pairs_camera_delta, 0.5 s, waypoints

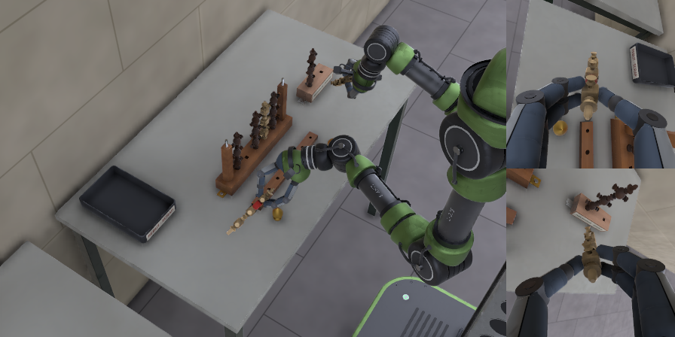R 274 -254 1835, -18 -5 98, 11 -99 -3, 11, tips 0 -14 144, 12 15 146, -12 14 145. L 30 73 1637, -63 70 34, -73 -68 6, 13, tips 0 15 143, 12 -15 146, -12 -15 146. Base. Camera 1481, 0 -62 -78

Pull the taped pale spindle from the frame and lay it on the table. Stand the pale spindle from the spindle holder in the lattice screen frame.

R: position x=-39 y=+66 z=-51 rotation rx=+12.4 ry=-32.4 rz=-62.4 grip=-11 thumb thumb_x=+0 thumb_y=+25 thumb_z=-13 index index_x=+0 index_y=-24 index_z=-11 middle middle_x=+0 middle_y=-20 middle_z=-9 | L: position x=-24 y=+97 z=+17 rotation rx=-28.6 ry=-4.6 rz=+15.5 grip=-13 thumb thumb_x=+0 thumb_y=-27 thumb_z=-14 index index_x=+0 index_y=+24 index_z=-11 middle middle_x=+0 middle_y=+25 middle_z=-12 | base forward=+0 left=+0 turn_left=+0.0
